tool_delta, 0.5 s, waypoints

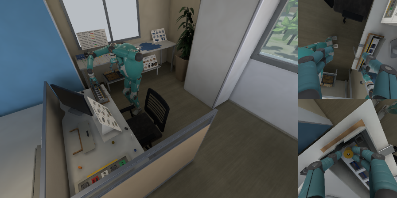R -791 1012 1455, -1 100 0, 100 1 0, 24, tips 0 -22 145, 12 19 146, -12 19 146. L -405 696 1330, -1 100 -1, -75 -1 -67, 73, tips 0 46 145, 12 -44 147, -12 -44 147. Base. Camera 1815, -2 66 75, 100 3 0

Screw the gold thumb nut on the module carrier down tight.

R499501500500500459501t500502500i500500500m500500500 L500500500500500500501t500501500i500499500m500500500 B500500500
